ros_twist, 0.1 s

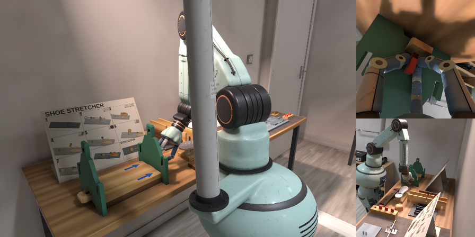R 328 51 65, 0 69 -72, -100 0 0, 11, tips 0 -18 146, 6 8 143, -8 8 144. Base. Camera -367 546 510, 72 -63 -30, -66 -75 -1

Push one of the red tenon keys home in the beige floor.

twist: {linear: {x: 0.000, y: 0.000, z: 0.000}, angular: {x: 0.00, y: 0.00, z: 0.00}}
gripper: {position: 0.010}
thumb: {thumb_x: 0.000, thumb_y: 0.000, thumb_z: 0.000}
index: {index_x: 0.000, index_y: 0.000, index_z: 0.000}
middle: {middle_x: 0.000, middle_y: 0.000, middle_z: 0.000}
cmd_vel: {linear: {x: 0.000, y: 0.000}, angular: {z: 0.00}}
